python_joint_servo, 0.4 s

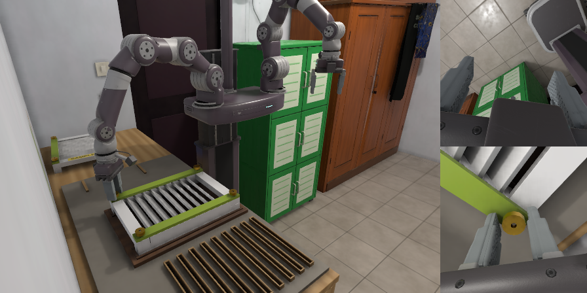R joints 80 49 24 79 1 29 51, 141 -626 98, 0 0 -100, 75 -66 0, 34. L joints 5 -15 30 113 0 52 -50, 327 209 354, 0 0 -100, -71 -70 0, 94. Torso joints 857. Base. Camera 982 -780 592, -75 53 -39, 58 81 -2
right.servo_j([1.390, 0.848, 0.411, 1.372, 0.010, 0.508, 0.894])
right.gripper.move(0.034)
left.servo_j([0.084, -0.264, 0.529, 1.975, 0.004, 0.902, -0.877])
left.gripper.move(0.094)
torso.move(0.857)
base.move(0.000, 0.000, 0.000)

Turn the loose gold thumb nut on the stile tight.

right.servo_j([1.389, 0.848, 0.416, 1.362, 0.008, 0.518, -0.065])
